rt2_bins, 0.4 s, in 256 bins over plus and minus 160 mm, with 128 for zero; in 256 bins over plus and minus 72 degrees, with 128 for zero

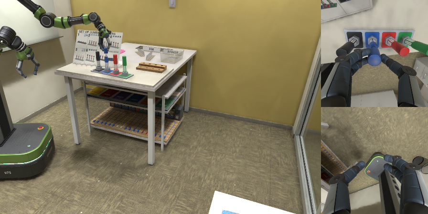R 393 -392 938, 0 0 -100, -76 -65 0, 42, tips 0 -30 146, 12 29 147, -12 29 147. L 769 122 952, 6 -4 -100, 79 -60 8, 19, tips 0 20 144, 12 -16 146, -12 -17 146. Base. Camera 1029 -1839 1437, 8 89 -45, 100 -8 2

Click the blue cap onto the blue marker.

0 128 128 128 128 128 128 169 128 128 128 128 128 128 128 128 128 129 125 124 131 134 127 246 128 128 128 128 128 128 128 128 128 128 128 128
